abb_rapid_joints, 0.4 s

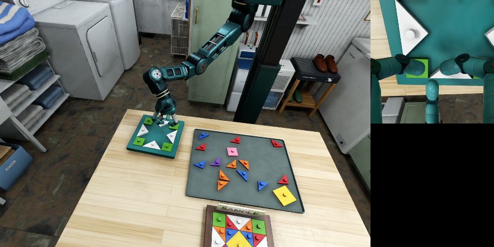R joints -51 59 46 41 -106 93, 379 484 72, 0 0 -100, 86 -52 0, 24, tips 0 -20 136, 18 10 136, -18 10 136. Torso joints 603. Base. Camera 214 1089 732, 8 -68 -73, -99 -16 4
MoveAbsJ [-51.2,59.0,45.5,41.4,-105.8,93.4], vmax, fine, tool0;
g_MoveTo 23.8;
Set_thumb [0.0,-19.9,135.9];
Set_index [17.6,10.1,136.2];
Set_middle [-17.7,10.2,136.1];
Set_torso [602.7];
Set_base [0.0,0.0,0.0];

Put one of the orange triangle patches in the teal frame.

MoveAbsJ [-61.9,58.2,47.8,39.6,-96.7,106.9], vmax, fine, tool0;
Set_index [17.6,10.3,136.2];
Set_middle [-17.8,10.4,136.1];
Set_base [0.1,0.0,0.0];
